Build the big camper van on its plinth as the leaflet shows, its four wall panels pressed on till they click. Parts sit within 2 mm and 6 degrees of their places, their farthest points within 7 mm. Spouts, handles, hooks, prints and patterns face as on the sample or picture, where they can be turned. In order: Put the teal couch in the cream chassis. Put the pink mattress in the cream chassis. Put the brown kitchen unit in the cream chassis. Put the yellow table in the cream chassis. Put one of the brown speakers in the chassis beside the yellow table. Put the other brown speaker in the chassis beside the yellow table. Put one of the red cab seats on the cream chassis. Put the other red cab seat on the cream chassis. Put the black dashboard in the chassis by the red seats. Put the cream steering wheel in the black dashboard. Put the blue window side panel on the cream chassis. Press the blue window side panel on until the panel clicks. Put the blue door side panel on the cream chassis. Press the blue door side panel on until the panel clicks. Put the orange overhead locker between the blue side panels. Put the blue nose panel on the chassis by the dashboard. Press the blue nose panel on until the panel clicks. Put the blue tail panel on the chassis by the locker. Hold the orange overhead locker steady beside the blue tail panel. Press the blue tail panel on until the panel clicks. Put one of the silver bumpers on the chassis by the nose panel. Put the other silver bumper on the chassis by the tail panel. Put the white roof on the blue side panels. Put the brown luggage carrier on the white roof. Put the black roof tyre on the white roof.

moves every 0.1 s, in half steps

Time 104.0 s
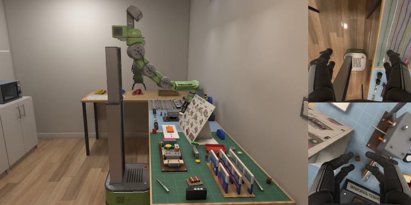C513 R573632692473596491446493584028t518478647i518522646m482522647r482478647e519560667 L458601831500600499600500504126t518574647i518426647m482426647r482574647e462564758

hold
R498500498
R496502496
R494512492500502500500
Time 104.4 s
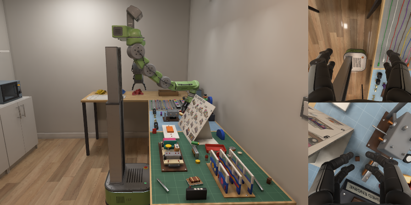C513 R573632692473596491446493584028t518478647i518522646m482522647r482478647e519559667 L458602831500600499600500504126t518574647i518426647m482426647r482574647e462564758

R491528491
R491546489500502500500
R493554490500504498500
R496544492
